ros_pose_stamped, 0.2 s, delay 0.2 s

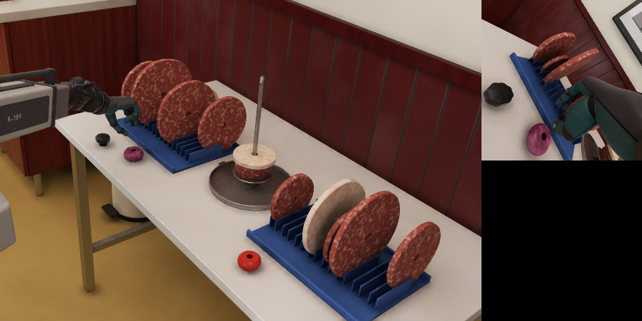R 710 111 88, 30 -26 -92, 96 6 29, 27, tips 15 27 121, 24 69 123, 7 69 123, -8 32 78, -19 33 70. Base. Camera -418 -869 886, 76 40 -52, 51 -86 7
pose: {position: {x: 0.7104, y: 0.1105, z: 0.0880}, orientation: {x: 0.685, y: 0.700, z: 0.010, w: 0.201}}
gripper: {position: 0.0267}
thumb: {thumb_x: 0.0146, thumb_y: 0.0270, thumb_z: 0.1214}
index: {index_x: 0.0236, index_y: 0.0686, index_z: 0.1233}
middle: {middle_x: 0.0066, middle_y: 0.0689, middle_z: 0.1226}
ring: {ring_x: -0.0084, ring_y: 0.0316, ring_z: 0.0782}
little: {little_x: -0.0185, little_y: 0.0327, little_z: 0.0701}
base: {forward: 0.0000, left: 0.0000, turn_left: 0.000}

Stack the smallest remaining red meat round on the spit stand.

pose: {position: {x: 0.7375, y: 0.1634, z: 0.0813}, orientation: {x: 0.520, y: 0.781, z: -0.113, w: 0.328}}
gripper: {position: 0.0271}
thumb: {thumb_x: 0.0147, thumb_y: 0.0270, thumb_z: 0.1215}
index: {index_x: 0.0236, index_y: 0.0690, index_z: 0.1234}
middle: {middle_x: 0.0066, middle_y: 0.0693, middle_z: 0.1229}
ring: {ring_x: -0.0084, ring_y: 0.0314, ring_z: 0.0777}
little: {little_x: -0.0183, little_y: 0.0329, little_z: 0.0700}
base: {forward: 0.0000, left: 0.0001, turn_left: 0.000}
